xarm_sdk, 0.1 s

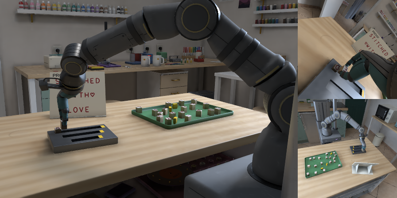R 548 326 52, 0 4 -100, 99 -14 0, 7, tips 13 26 104, 13 54 105, 6 37 53. Base. Camera -261 568 307, 81 -54 -22, -55 -83 1
arm.set_servo_cartesian([548.1, 326.1, 52.0, -179.9, -2.2, 81.9])
arm.set_gripper_position(69)
arm.move_thumb(13.2, 26.4, 103.7)
arm.move_index(13.4, 53.8, 104.7)
arm.move_middle(5.7, 37.3, 53.2)
base.move(0.0, 0.0, 0.0)

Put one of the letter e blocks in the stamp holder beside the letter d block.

arm.set_servo_cartesian([548.1, 326.6, 44.9, -179.9, -2.2, 82.0])
arm.set_gripper_position(0)
arm.move_thumb(14.1, 37.1, 100.4)
arm.move_index(14.9, 42.8, 101.0)
arm.move_middle(5.7, 37.4, 53.2)
